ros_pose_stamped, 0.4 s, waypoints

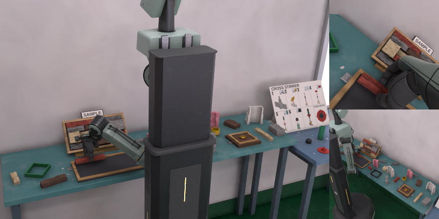R 374 242 846, 4 0 -100, 100 1 4, 22, tips 20 37 148, 30 79 150, 8 79 149, -14 52 67. Base. Camera -1269 573 1802, 84 -37 -39, -40 -92 2
pose: {position: {x: 0.3740, y: 0.2417, z: 0.8459}, orientation: {x: 0.703, y: 0.711, z: 0.013, w: 0.013}}
gripper: {position: 0.0224}
thumb: {thumb_x: 0.0195, thumb_y: 0.0373, thumb_z: 0.1476}
index: {index_x: 0.0303, index_y: 0.0788, index_z: 0.1497}
middle: {middle_x: 0.0078, middle_y: 0.0789, middle_z: 0.1493}
ring: {ring_x: -0.0142, ring_y: 0.0515, ring_z: 0.0670}
base: {forward: 0.0000, left: 0.0000, turn_left: 0.000}

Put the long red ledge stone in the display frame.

pose: {position: {x: 0.3760, y: 0.2426, z: 0.8385}, orientation: {x: 0.703, y: 0.711, z: -0.004, w: -0.002}}
gripper: {position: 0.0077}
thumb: {thumb_x: 0.0209, thumb_y: 0.0563, thumb_z: 0.1416}
index: {index_x: 0.0294, index_y: 0.0701, index_z: 0.1469}
middle: {middle_x: 0.0074, middle_y: 0.0696, middle_z: 0.1460}
ring: {ring_x: -0.0142, ring_y: 0.0515, ring_z: 0.0669}
